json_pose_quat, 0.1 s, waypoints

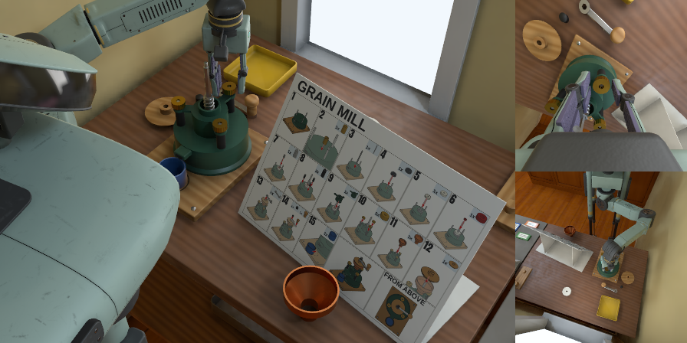R 742 54 150, 0 0 -100, 33 -94 0, 36. Base. Camera -171 -456 1004, 61 30 -73, 43 -90 -1
{"arm": {"position": [0.742, 0.054, 0.150], "rotation": [0.001, 0.986, 0.169, -0.002], "gripper": 0.036}, "base": [0.000, 0.000, 0.000]}

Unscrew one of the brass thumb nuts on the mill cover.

{"arm": {"position": [0.742, 0.055, 0.149], "rotation": [0.000, 1.000, 0.023, -0.001], "gripper": 0.017}}
